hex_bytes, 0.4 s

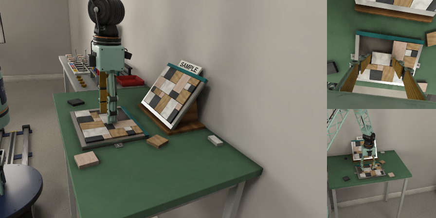R -174 340 748, 0 100 0, 47 0 -88, 86. Base. Camera 384, 3 38 92, 100 -8 0

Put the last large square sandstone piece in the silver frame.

8478837498048018E5A80800800800
